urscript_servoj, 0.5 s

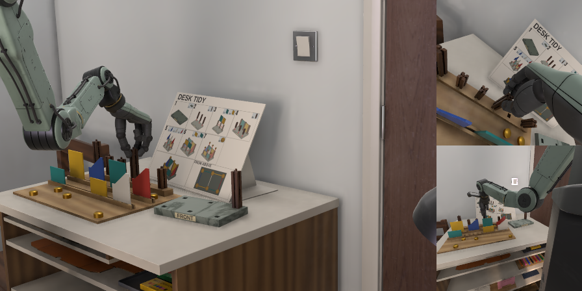R joints -74 25 84 -20 -77 32, 312 617 120, 0 0 -100, 76 65 0, 14, tips 20 40 148, 31 73 150, 8 73 150, -14 48 76. Torso joints 731. Base. Camera 451 -1491 581, 6 98 -21, 100 -6 -4
servoj([-1.2884, 0.4426, 1.4613, -0.3425, -1.3525, 0.5533])
rq_move(223)
set_thumb([0.020, 0.040, 0.148])
set_index([0.031, 0.073, 0.150])
set_middle([0.008, 0.073, 0.150])
set_ring([-0.014, 0.048, 0.076])
set_torso([0.731])
set_base([0.000, 0.000, 0.0000])

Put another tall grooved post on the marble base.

servoj([-1.2855, 0.4628, 1.5258, -0.3358, -1.4316, 0.5221])
rq_move(255)
set_thumb([0.021, 0.057, 0.143])
set_index([0.029, 0.063, 0.147])
set_middle([0.008, 0.064, 0.147])
set_ring([-0.014, 0.050, 0.070])
set_base([0.000, 0.000, -0.0001])
